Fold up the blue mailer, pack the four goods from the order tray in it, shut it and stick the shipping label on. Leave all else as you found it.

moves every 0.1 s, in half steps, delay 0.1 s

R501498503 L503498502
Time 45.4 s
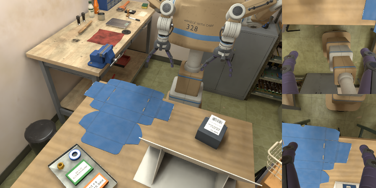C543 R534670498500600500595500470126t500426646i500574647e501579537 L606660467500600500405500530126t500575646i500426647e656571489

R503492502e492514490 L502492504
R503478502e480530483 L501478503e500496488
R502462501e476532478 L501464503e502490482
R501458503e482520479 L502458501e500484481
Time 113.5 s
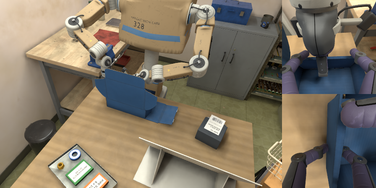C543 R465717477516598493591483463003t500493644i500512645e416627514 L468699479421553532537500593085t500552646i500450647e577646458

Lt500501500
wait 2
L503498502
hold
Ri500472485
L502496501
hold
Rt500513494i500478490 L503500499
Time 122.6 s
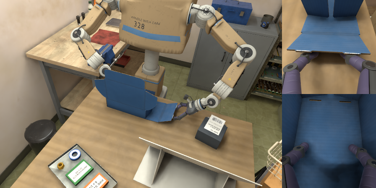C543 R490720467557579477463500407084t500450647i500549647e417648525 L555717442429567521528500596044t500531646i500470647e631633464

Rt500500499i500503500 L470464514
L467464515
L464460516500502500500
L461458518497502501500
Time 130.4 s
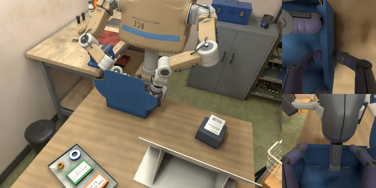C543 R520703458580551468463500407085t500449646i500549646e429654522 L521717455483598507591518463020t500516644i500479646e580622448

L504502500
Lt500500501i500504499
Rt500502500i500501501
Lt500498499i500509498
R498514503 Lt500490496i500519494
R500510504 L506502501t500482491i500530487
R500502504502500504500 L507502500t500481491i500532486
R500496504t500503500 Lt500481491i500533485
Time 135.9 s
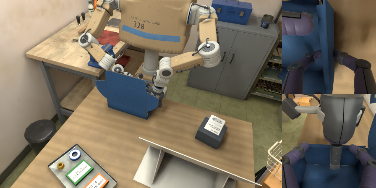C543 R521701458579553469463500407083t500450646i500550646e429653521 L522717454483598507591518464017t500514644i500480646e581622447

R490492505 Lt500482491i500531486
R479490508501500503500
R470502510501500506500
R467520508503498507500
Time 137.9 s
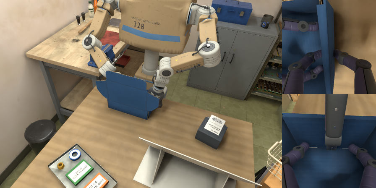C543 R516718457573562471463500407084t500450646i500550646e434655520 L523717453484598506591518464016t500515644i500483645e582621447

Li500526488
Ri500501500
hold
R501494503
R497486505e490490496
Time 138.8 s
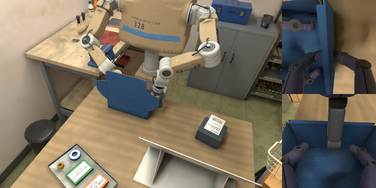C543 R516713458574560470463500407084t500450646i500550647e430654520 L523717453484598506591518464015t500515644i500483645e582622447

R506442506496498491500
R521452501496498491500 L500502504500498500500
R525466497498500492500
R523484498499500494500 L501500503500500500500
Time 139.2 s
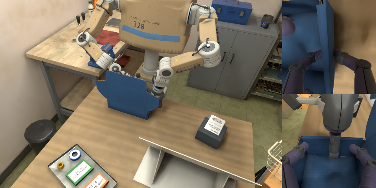C543 R517701459578555469463500407084t500450646i500550647e427652521 L523717453484598506592517464015t500515644i500483645e581622447

R515494498
hold
hold
R499498502
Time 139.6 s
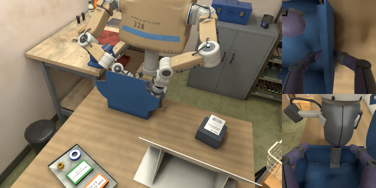C543 R521699458579553469463500407084t500450646i500550647e429653520 L523717453484598506592517464015t500515644i500483645e581622447

hold
R502502501 Lt500486494i500519493
R508508498 Lt500490496i500514496
R511514497 Lt500492497i500510497
R506516501 Lt500494498i500508498
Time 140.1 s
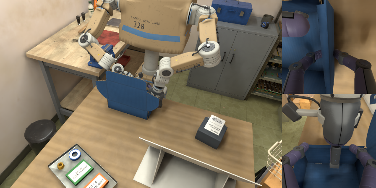C543 R521700458579553469463500407084t500450646i500550647e430653520 L523717453484598506592517464015t500515644i500483645e581622447

R501518503 L500502504t500495498i500506498
R498518503 Lt500496499i500505499
R495522504 Lt500496499i500504499
R495526504 Lt500496499
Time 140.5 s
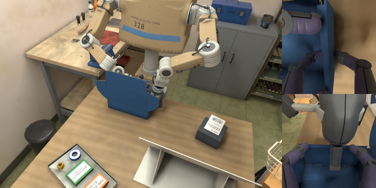C543 R522703457580552469463500407084t500449646i500550646e431654521 L523717453484598506592517464017t500516645i500482646e581622447

R497528505502498504500i500501500 Lt500496499
Lt500497499i500503500
Rt500501501
R496528507503500507500i500502501
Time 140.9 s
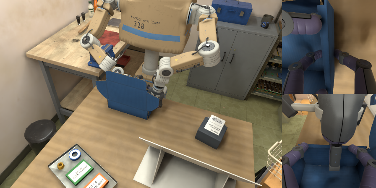C543 R522703457581550469464500407084t500449646i500549646e432655521 L523717454484599506592517464017t500516645i500482646e581622447

Rt500502501
hold
Lt500498499
R497526508i500503502 L501500503t500493498i500511497
R499520506 Lt500485494i500522491
R499512506t500502501 L503500502t500479490i500530485
R500504504t500502500 L506500501i500530485
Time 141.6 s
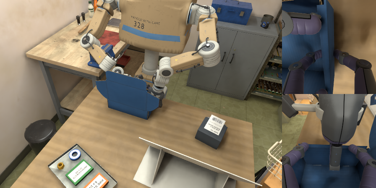C543 R522703457580551469464500407084t500449646i500549647e431655521 L523717453484599506592517464016t500515644i500482646e581622447

R500496504e498488492 L507500500t500479490i500532484
R501490503i500503500 L507500500
R501488503t500503500i500495500
Rt500509500i500484499 Lt500481491
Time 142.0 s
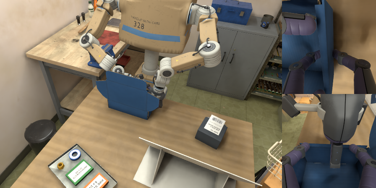C543 R522702457579553469464500407084t500451646i500551648e431653520 L524717453484598506592517464014t500513644i500483646e582622447

Rt500498500i500500499
R501496503i500504499 L503500502
hold
hold
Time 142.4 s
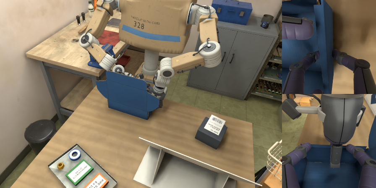C543 R522701457579553469464500407078t500452646i500547647e430653520 L524717453484598506592517464012t500512644i500484646e582622447

R499504502 Lt500484492i500526487
R499510502 Lt500489495i500520492
R500514504 Lt500492497i500515495
R498514503 Lt500494498i500512496
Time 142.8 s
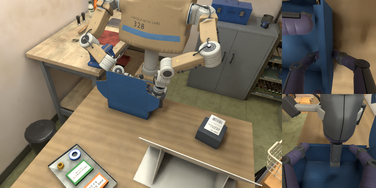C543 R522702457579553470464500407084t500450646i500550647e431653520 L524717453484598506592517464012t500512644i500484645e582622447

R498516503 Lt500495498i500509497
R498518503 Lt500496499i500507498
R501514503 Lt500497499i500506499
Li500505499
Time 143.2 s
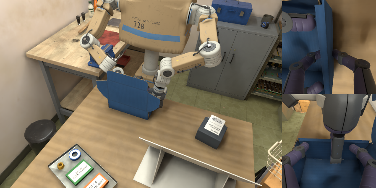C543 R521706457579553469464500407084t500450646i500550646e431655521 L524717453484598506592517464013t500513645i500483646e582621447

R503502502i500499500 Lt500497499
Lt500498499i500504499
hold
hold
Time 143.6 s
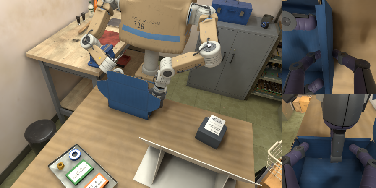C543 R521707457579553469464500407085t500450646i500550646e432655521 L524717453484598506592517464014t500514645i500483646e583621447

R498488503
R494480506i500499501
R495470504 Li500504499
R498464503
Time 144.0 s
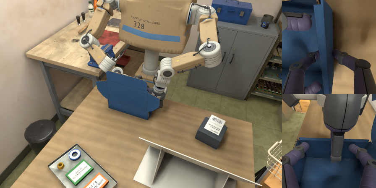C543 R520705458579553469464500407084t500450646i500550647e431655521 L524717453484598506592517464014t500514644i500483646e583621447

R507468500 Lt500498500
R514478497
R510488499
hold
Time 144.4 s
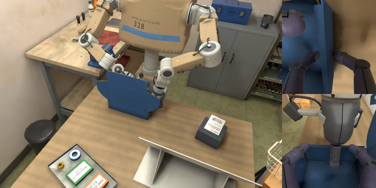C543 R522699457579553469464500407084t500450646i500549647e430653520 L524717453484598506592517464014t500514645i500483646e583621447

R501496503
hold
Lt500496498i500507498
R502500501 Lt500489495i500517493
R502502501 L502500504t500482491i500528486
R502504501 L503500502t500481490i500531484
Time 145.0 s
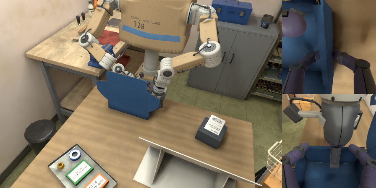C543 R522699457579553469464500407084t500450646i500549647e430653520 L524717453484598506592517464013t500513644i500483646e583621447

R504506500 Lt500481490
R504504500 L504498500500498500500
R503502502 Li500528486
Lt500483492i500524488
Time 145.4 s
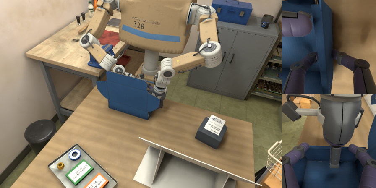C543 R523701457579553470464500407084t500450646i500549647e431653519 L525717453484598506592517465003t500509642i500490644e583622447

hold
hold
R499504502 Li500526486
R498510503 Lt500489494i500519491
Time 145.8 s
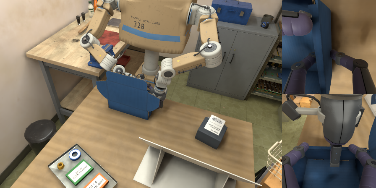C543 R523701457579553469464500407084t500450646i500549647e432653520 L525717452484598506592517465003t500508643i500488645e583622447

R498514503 Lt500492497i500514495
R497516505 Lt500495498i500510497
R497522505i500501500 Lt500497499i500508498
R495530504i500501499 Lt500497499i500506498
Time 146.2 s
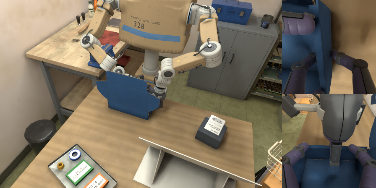C543 R523703456580552469464500407084t500449646i500549647e432654520 L525717453484598506592517465004t500509643i500488645e583622447

R496532507 Lt500498499i500504498
R496534507 Lt500498499
Ri500502500 Lt500499499i500503498
Rt500502500i500502501 Lt500499500i500502499
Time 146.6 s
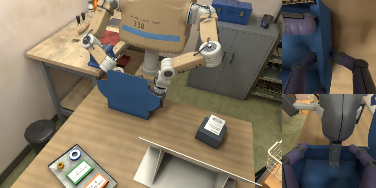C543 R523703456581550469464500407084t500448646i500549646e433655520 L525717453484598506592517465006t500510644i500487646e583622447

Lt500497500i500504499
Ri500503501 Lt500497500i500503499
hold
Rt500503501
Rt500502501i500504502 Lt500496498i500506498
R496526507 Lt500490496i500515494
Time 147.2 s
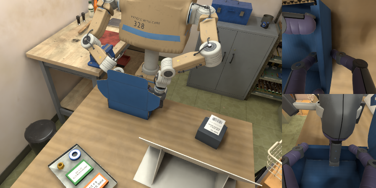C543 R523703456581550469464500407084t500448645i500549646e433655520 L525717453484598506592517465006t500510645i500487646e583622447

R495518508e499494494 Lt500484492i500524488
R492502509 Li500524488
R485486509i500504500 Lt500484492i500525488
R464472516i500503500 Li500525487
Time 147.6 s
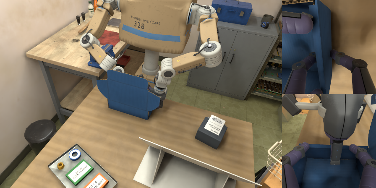C543 R522703457579552469464500407085t500450646i500552648e431654520 L525717452484598506592517465003t500508644i500488646e583622447

R445460525t500499500i500500499
R422464534501498503500i500498500
R412468540500496504500 L501498503
R409474545500494512500i500498500 L506498494
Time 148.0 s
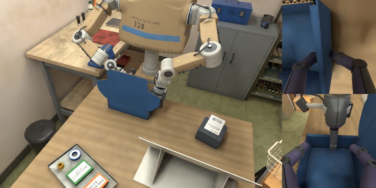C543 R508696462578554470464500407086t500450646i500552647e420651525 L525717452484598506592517465003t500508644i500488646e583622447

R405480547497490520500e433450529 L513498482497500501500
R408486546499486525500 L524498468496500502500
R407488548498484529500 L534498453493500503500
R407488551497484531500 L540498443
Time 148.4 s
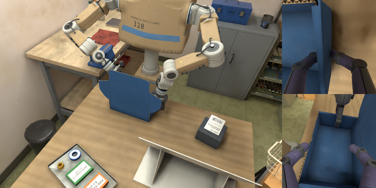C543 R488693472571565474471493404085t500450646i500550647e406642533 L528717447483598504592518465003t500508644i500488646e586621447

R409490552499486532500 L540498440494500501500
R406490552499486532500 L538498439494500501500
R407492551500484531500 L538498439496500502500e517488499
R408494554501484529500 L539498437496500502500
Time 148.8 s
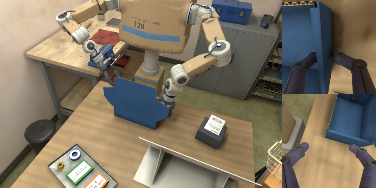C543 R468691483557579478483485402085t500450646i500550647e396631540 L536717434482598501592517464003t500508644i500488646e593620447

R410496557502486527500 L539496437494500501500
R414498559503488525500e476462542 L540496440494498501500
R412500563504488524500e480466544 L540498440494500501500
R411502565507488523500e483472546 L544498440494500501500
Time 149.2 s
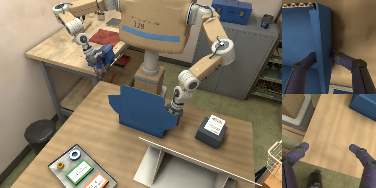C543 R448691495543589484496484401085t500450646i500550647e390623550 L544717420481598498591517463003t500508644i500488646e596618447

R413504564507488523500e487476544 L546498444493500503500
R413502564507488523500e489472540 L552498447493500503500
R414502562505488522500e490468546 L554498451493500503500
R412502563505488522500e493472545 L553498456494498501500
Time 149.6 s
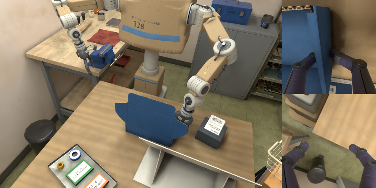C543 R428692508529595491506488401085t500450646i500550647e387617561 L554717407479598495591518462003t500508644i500488646e599618447

R412502563507488523500e496474545 L549498460494498501500
R414502562507490523500 L543498468
R414502562505490522500 L539496475
R417502562505490522500 L528496485
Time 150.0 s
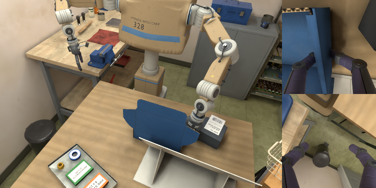C543 R411693520516599495515493401085t500450646i500550647e386612572 L562717400478597492591517462003t500508644i500488646e601619447

R422502557505490522500 L519498493
R441502546504492517500 L513498498
R463500529503496511500 L506498501
R483498516503498507500
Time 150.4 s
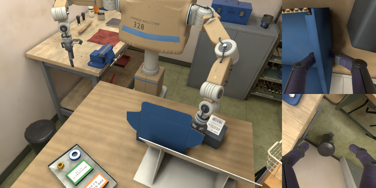C543 R395694532503600499522498403085t500450646i500550647e387611583 L567717397478597492591517463003t500508644i500488646e601619447

R497498505
hold
hold
hold
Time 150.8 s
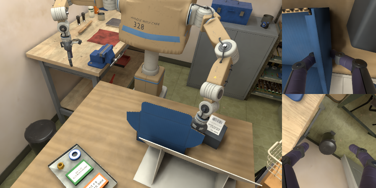C543 R392695534500600500523500403085t500450646i500550647e387611583 L567717397478597492591517463003t500508644i500488646e601619447

hold
hold
R503496499 L503498502
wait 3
Lt500492497i500514494
Lt500499500i500501500
L503496502t500502500i500498500
Lt500504500i500496500
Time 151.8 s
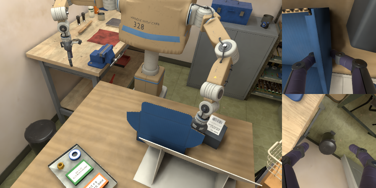C543 R393694533500600500523500403085t500450646i500550647e387611583 L567717397478597492591517463005t500509645i500487646e601619447

Lt500511500i500492499
Lt500512501i500491500
Li500494500
Lt500504501
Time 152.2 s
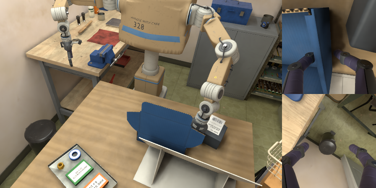C543 R393694533500600500523500403085t500450646i500550647e387611583 L567717397478597492591517463024t500520645i500479646e601619447

hold
L502496504
L502486504
L501468503
L502446501
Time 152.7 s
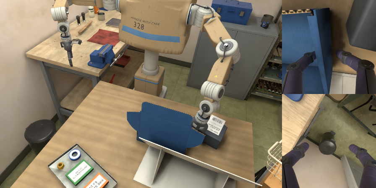C543 R393694533500600500523500403085t500450646i500550647e387611583 L567715397478597492591517463028t500522646i500478646e602619447

L502424504
L502412508503498502500
L498414515511492505500
L491424525521482508500e497458498
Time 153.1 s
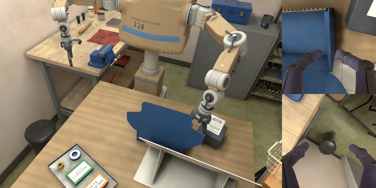C543 R393694533500600500523500403085t500450646i500550647e387611583 L567699398477597493591519464028t500522646i500478646e607609448

L488434538530472512500
L486442545537466516500
L486448550541462518500
L484446552541460518500
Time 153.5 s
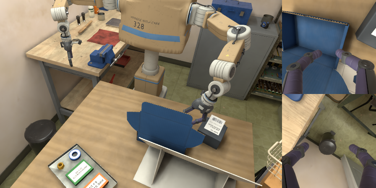C543 R393694533500600500523500403085t500450646i500550647e387610583 L564686406468594508594533490028t500522646i500478646e609603448

L484448552541462518500
L485450554542462519500
L484454552542462519500e529500511
L484460549542462516500
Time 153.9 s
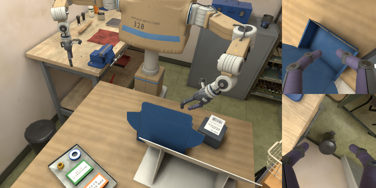C543 R393694533500600500523500403085t500450646i500550647e387610583 L561676415454586521588541522028t500522646i500478646e614602450

L481468545541462518500
L481476542542462519500
L480480539541462518500
L480484537539462520500
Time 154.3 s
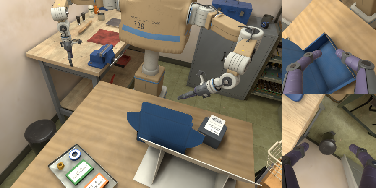C543 R393694533500600500523500403085t500450646i500550647e387610583 L556669424437572529572539558028t500522646i500478646e623606454

L480484537539462520500
L480482539539462520500
L480482539539462520500
L480484537538462519500
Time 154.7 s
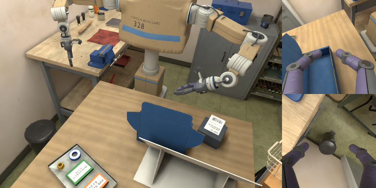C543 R393694533500600500523500403085t500450646i500550647e387610583 L550665433419552527544523587028t500522646i500477646e635615462

L480484537538462519500
L484484530532468517500
L490488524523478512500
L493492515514488508500
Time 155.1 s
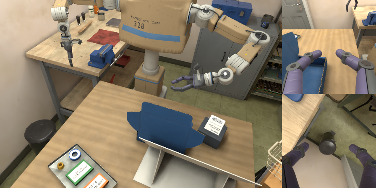C543 R393694533500600500523500403085t500450646i500550647e387610583 L546661440409537517519503598028t500522646i500477646e645619472

hold
hold
hold
hold
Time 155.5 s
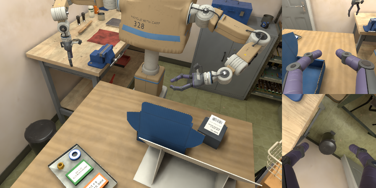C543 R393694533500600500523500403085t500450646i500550647e387610582 L545661440407534515516500599028t500522646i500477646e646620474

B500500502
B501501509
B502503520
B503505531
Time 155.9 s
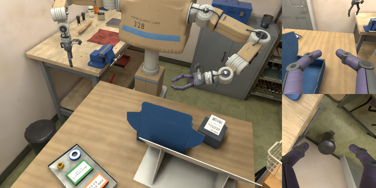C543 R393694531500600500525500403085t500450646i500550647e387610581 L547661441407534513514500599028t500522646i500477646e647620476

B504506541
B504507549
B505508557
B506510565
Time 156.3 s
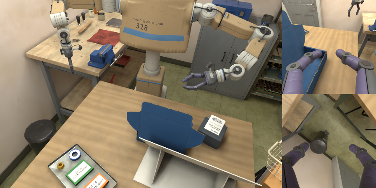C543 R399694511500600500538500407085t500450646i500550647e386610562 L563661442406534501501500600028t500522646i500477646e657620488

B506511570
B506511576
B506511580
B506512580
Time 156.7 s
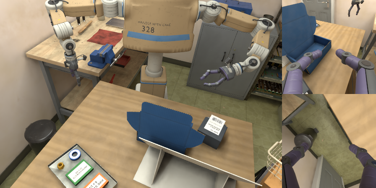C543 R413694480500600501556500417085t500450646i500550647e389610529 L589661448408534481480500598028t500522646i500477646e670620513

B507512582
B507511579
B506512577
B506511572
